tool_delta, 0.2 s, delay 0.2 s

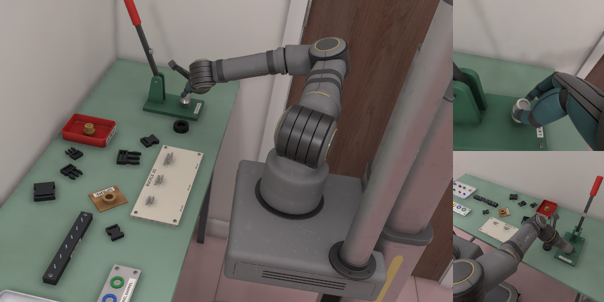R -25 770 1235, -45 85 27, 52 0 86, 8, tips 15 25 104, 13 54 105, 5 38 52. Base. Camera 827, 7 61 79, 99 -12 0

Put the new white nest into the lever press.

R500499500500500500528t498477502i501523502m498513542 B500500500
